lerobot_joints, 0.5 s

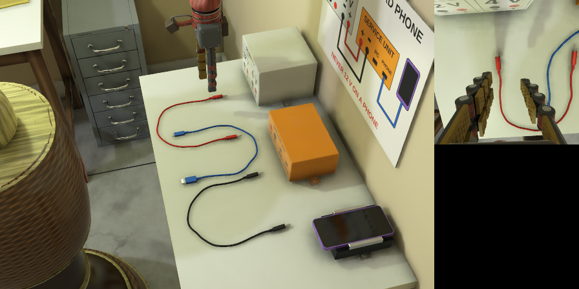R joints -12 28 19 104 0 29 21, 556 114 89, -1 -1 -100, -15 -99 1, 42. Torso joints 260. Camera 263 -816 921, 21 64 -74, 94 -35 -3
{"j1.pos": -12.2, "j2.pos": 27.9, "j3.pos": 19.2, "j4.pos": 103.9, "j5.pos": -0.3, "j6.pos": 29.1, "j7.pos": 21.1, "grip.pos": 32, "t1.pos": 260.1}

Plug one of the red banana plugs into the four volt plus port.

{"j1.pos": -13.5, "j2.pos": 30.6, "j3.pos": 20.2, "j4.pos": 102.1, "j5.pos": 0.7, "j6.pos": 26.6, "j7.pos": 21.4, "grip.pos": 32, "t1.pos": 260.2}
